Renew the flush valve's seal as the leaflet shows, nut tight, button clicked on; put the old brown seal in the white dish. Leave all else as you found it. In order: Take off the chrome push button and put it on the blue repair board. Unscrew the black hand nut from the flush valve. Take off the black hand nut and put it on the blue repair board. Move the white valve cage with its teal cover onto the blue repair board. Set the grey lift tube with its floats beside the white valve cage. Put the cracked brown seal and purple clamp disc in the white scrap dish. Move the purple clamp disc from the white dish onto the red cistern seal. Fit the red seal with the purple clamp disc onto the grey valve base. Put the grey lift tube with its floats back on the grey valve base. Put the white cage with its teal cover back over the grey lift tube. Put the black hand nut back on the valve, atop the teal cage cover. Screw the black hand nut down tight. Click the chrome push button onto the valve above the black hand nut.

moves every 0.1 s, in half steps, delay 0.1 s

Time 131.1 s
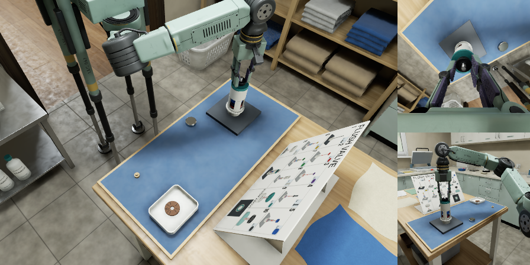C552 R541644428500600500400500494031e458606400

R500500500500614500500e500504498
R500500500500608498500
R500500500500568498500
R500500500500526500500
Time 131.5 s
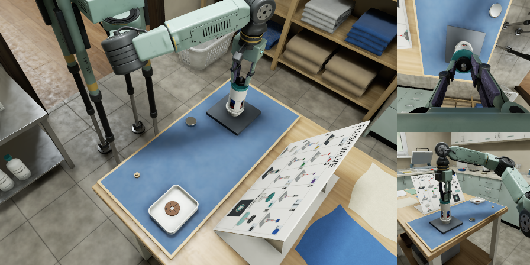C552 R541644428500600500419500559031e457604401

hold
hold
R500500500500498500510
R500500500500490500500
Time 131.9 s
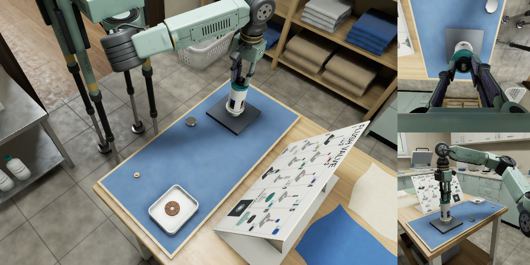C552 R541644428500600500420500561031e457604401

R500500500500454500500
R500500500500414500500e515538485
R500500500500392500500
R500502500500386500500
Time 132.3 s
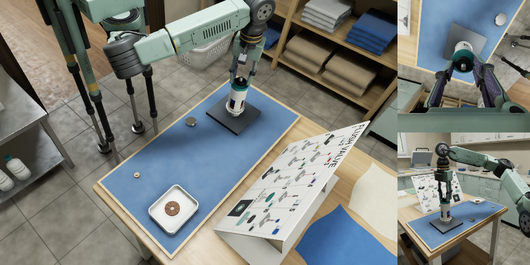C552 R541644428500600500401500513041e459610399

R502500500500384500500
R500500500500386500500e512522492
R500502500500388500500e505510497
R500500502500386500500e500500500
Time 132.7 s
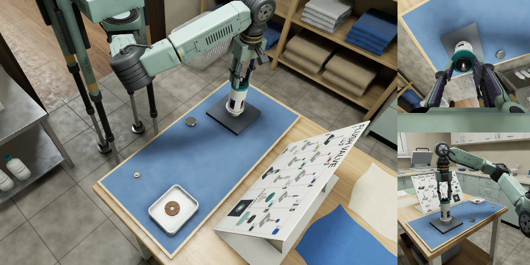C552 R541645428500600500424500435041e462615397

R500500500500384500500e502502500
R500500500500386500500e498498500
R500500500500386500500e500500500
R500500500500384500500e498496502
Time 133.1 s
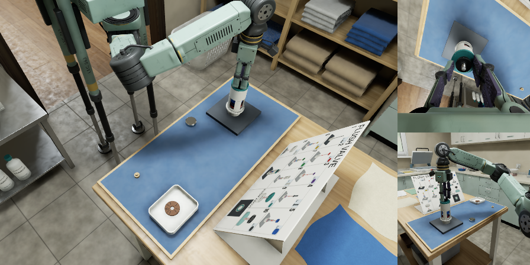C552 R541645428500600500498500400041e462615397

R500500500500388500500e500502500
R500500500500386500500e498498500
R500500500500384500500e500498500
R500500500500384500500e498498500
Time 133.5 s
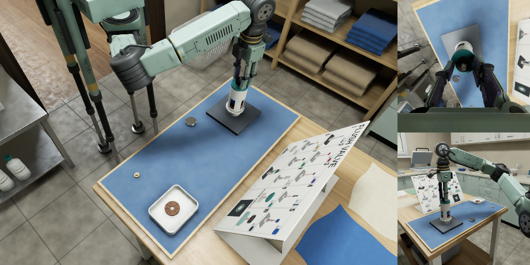C552 R541645428500600500572500431041e462615397

R500500500500386500500e500506498
R500500500500384500500e500500500
R500500500500386500500e500500500
R500500500500384500500e498496502
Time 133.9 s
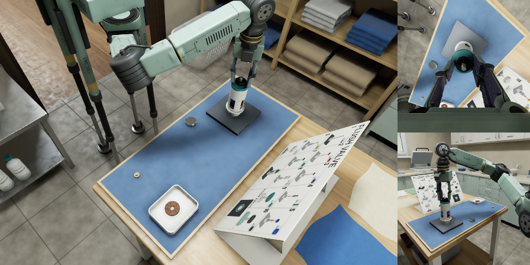C552 R541645428500600500600500507041e462615397

R500500500500386500500e500500500
R500500500500384500500e500498500
R500500500500384500500e502500500
R500500500500384500500e500498502
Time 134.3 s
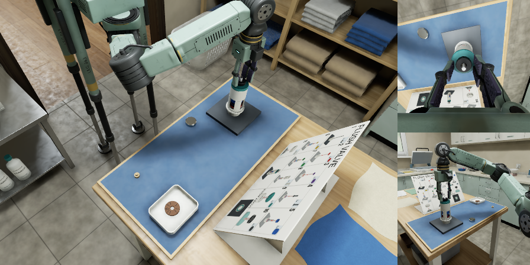C552 R541645428500600500562500578041e462615397

R500500500500386500500e502502500
R500500500500392500500
R500500500500432500500
R500502500500474500500
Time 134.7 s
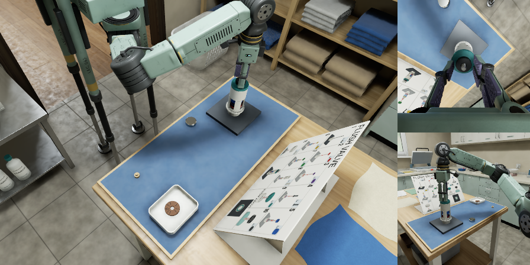C552 R541645428500600500496500600041e463618397

R500500500
hold
R500500500500502500460
R500500500500502500460
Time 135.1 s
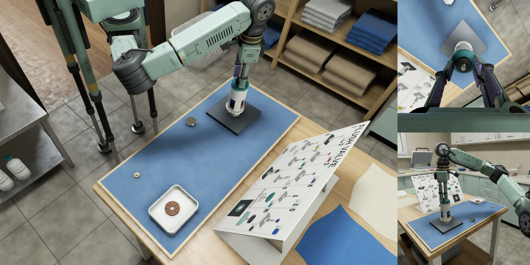C552 R541645428500600500495500600041e463618397

R500500500500510500460
R500500500500546500462
R500500500500588500500
R500500500500610500500e481456513
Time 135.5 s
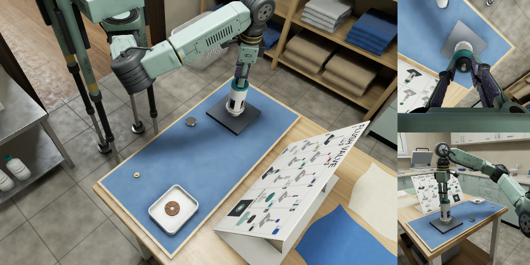C552 R541645428500600500527500596031e461615397

R500500500500616500500
R500500500500616500500
R500500500500614500500e492476511
R500500500500616500500e497486507
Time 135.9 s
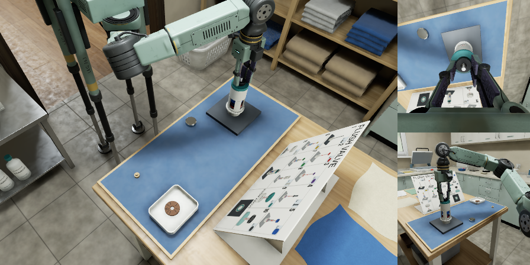C552 R541645428500600500590500545030e458607400

R500500500500614500500e502500500
R500500500500616500500e502500500
R500500500500616500500e502504498
R500500500500616500500e500496502
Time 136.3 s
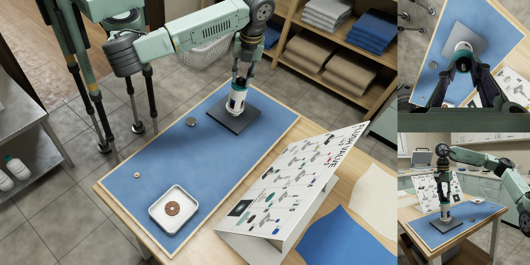C552 R541645428500600500593500463030e458607400

R500500500500612500500e500498502
R500500500500616500500e500502500
R500500500500614500500e500500500
R500500500500616500500e501504496
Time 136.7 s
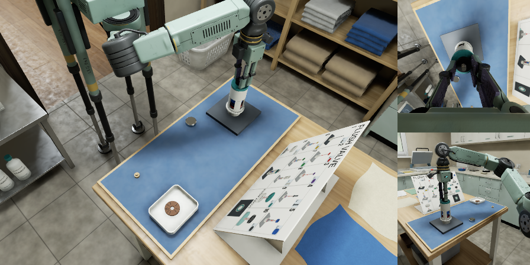C552 R541645428500600500535500406030e458607400

R500500500500614500500e500502498
R500500500500614500500e500504498
R500500500500614500500e496496501
R500500500500614498500e498498502
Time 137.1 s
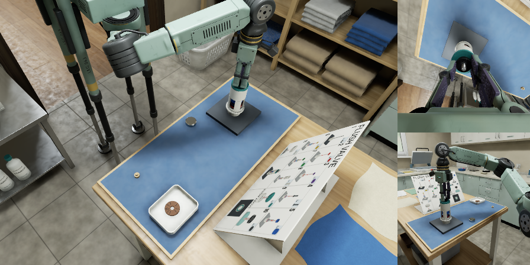C552 R541645428500600500455500411030e458607400

R500500500500614498500e500502500
R500500500500614500500e500500500
R500500500500616500500e501504496
R500500500500614498500e498496502
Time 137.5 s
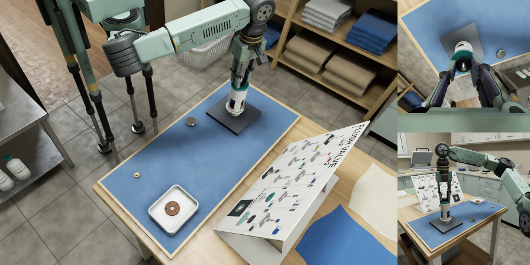C552 R541645428500600500403500474030e458607400

R500500500500614500500e498500500
R500500500500614500500e495492503
R500500500500606500500
R500500500500570500500
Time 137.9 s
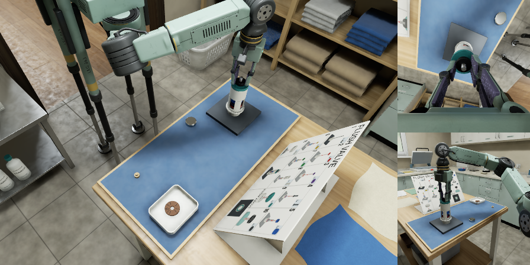C552 R541645428500600500414500551030e457604401

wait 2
R500500500500500500500
hold
R500500500500500500511
hold
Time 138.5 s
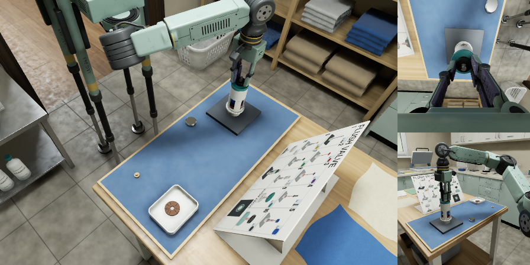C552 R541645428500600500421500561030e456603402

R500500500500492500500
R500500500500454500500
R500500500500412500500
R500500500500390500500e518546481
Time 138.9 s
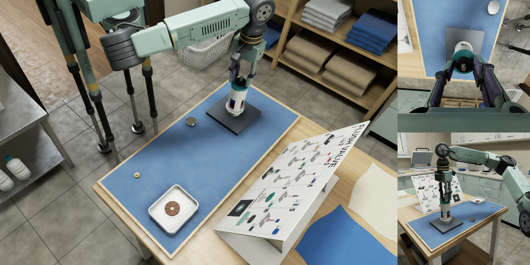C552 R541645428500600500410500543042e458606400

R500500500500386500500
R502500500500386500500
R502500500500386500500
R500500500500386500500e507516495
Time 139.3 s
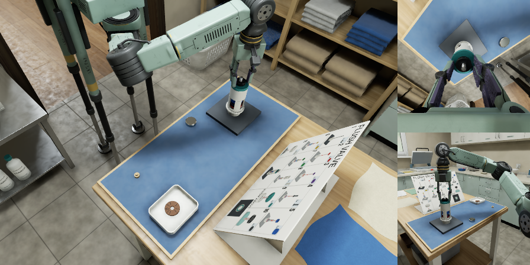C552 R541645428500600500407500462042e462615397

R500500500500386500500
R500500502500386500500e498498500
R500502500500384500500e498500500
R498500500500386500500e494492501
